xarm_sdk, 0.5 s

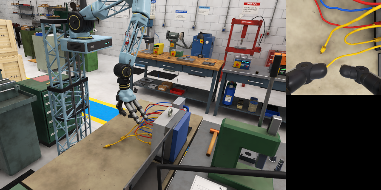R 530 -255 174, 13 -3 -99, 91 -38 13, 20, tips 0 -23 158, 30 125 157, 0 21 160, -30 125 157. Base. Camera 925 -1160 746, -29 87 -40, 94 34 5
arm.set_servo_cartesian([529.8, -255.3, 174.4, 172.7, -1.2, 67.3])
arm.set_gripper_position(114)
arm.move_thumb(0.0, -22.8, 157.7)
arm.move_index(30.3, 124.8, 156.7)
arm.move_middle(0.0, 20.9, 160.2)
arm.move_ring(-30.3, 124.7, 157.0)
base.move(0.0, 0.0, 0.0)

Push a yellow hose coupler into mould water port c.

arm.set_servo_cartesian([522.5, -264.5, 136.8, 175.2, -3.0, 46.1])
arm.set_gripper_position(113)
arm.move_thumb(0.0, -23.3, 157.8)
arm.move_index(30.3, 124.8, 156.9)
arm.move_middle(0.0, 21.6, 159.8)
arm.move_ring(-30.3, 125.0, 156.7)
base.move(0.1, 0.0, 0.0)
